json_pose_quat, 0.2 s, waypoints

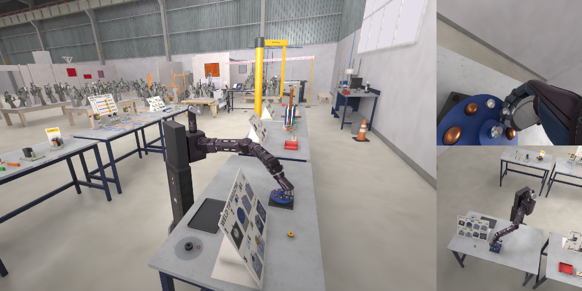R 216 -786 58, 0 0 -100, 12 -99 0, 9, tips 12 28 104, 20 49 105, 5 49 105, -9 36 47, -18 35 43. Base. Camera -630 -1393 743, 51 78 -35, 83 -56 -4
{"arm": {"position": [0.216, -0.786, 0.058], "rotation": [0.001, 0.998, 0.061, 0.002], "gripper": 0.009, "thumb": [0.012, 0.028, 0.104], "index": [0.020, 0.049, 0.105], "middle": [0.005, 0.049, 0.105], "ring": [-0.009, 0.036, 0.047], "little": [-0.018, 0.035, 0.043]}, "base": [0.000, 0.000, 0.000]}

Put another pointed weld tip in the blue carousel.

{"arm": {"position": [0.216, -0.786, 0.060], "rotation": [0.001, 0.998, 0.060, 0.002], "gripper": 0.011, "thumb": [0.012, 0.026, 0.104], "index": [0.020, 0.051, 0.106], "middle": [0.004, 0.051, 0.106]}}
